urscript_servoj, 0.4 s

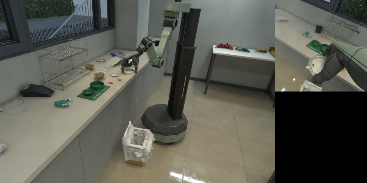R joints -51 30 109 -31 -108 61, 528 419 1018, 9 29 -95, 93 -37 -3, 60, tips 20 0 149, 19 105 150, 8 52 83, -14 49 74. Torso joints 625. Base. Camera 712 1739 1534, -17 -87 -47, -98 17 4
servoj([-0.8930, 0.5162, 1.8980, -0.5364, -1.8896, 1.0653])
rq_move(122)
set_thumb([0.020, 0.000, 0.149])
set_index([0.019, 0.105, 0.150])
set_middle([0.008, 0.052, 0.083])
set_ring([-0.014, 0.049, 0.074])
set_torso([0.625])
set_base([0.000, 0.000, 0.0000])

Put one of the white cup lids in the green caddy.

rq_move(154)
set_thumb([0.020, 0.003, 0.150])
set_index([0.019, 0.102, 0.150])
set_ring([-0.014, 0.049, 0.075])
set_torso([0.582])
set_base([0.000, 0.000, -0.0001])
